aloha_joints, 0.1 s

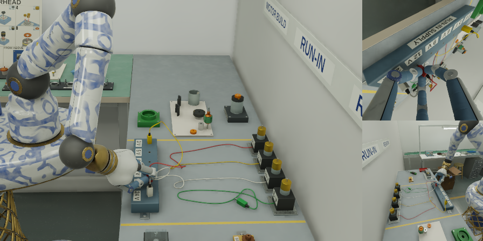R joints 43 41 -40 126 77 79 -164, 319 -271 61, 70 34 -63, 56 29 78, 8, tips 0 -9 144, 13 5 145, -12 5 145. Torso joints 506. Base. Camera 87 -1161 734, 30 82 -48, 95 -32 4
[0.742, 0.712, -0.696, 2.191, 1.337, 1.386, -2.866, 0.05, 0.000, -0.009, 0.144, 0.013, 0.005, 0.145, -0.012, 0.005, 0.145, 0.506, 0.000, 0.000, 0.000]

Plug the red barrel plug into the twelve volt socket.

[0.729, 0.706, -0.703, 2.192, 1.332, 1.369, -2.851, 0.00, 0.000, -0.001, 0.140, -0.002, -0.002, 0.137, 0.003, -0.002, 0.136, 0.506, 0.000, 0.000, 0.000]
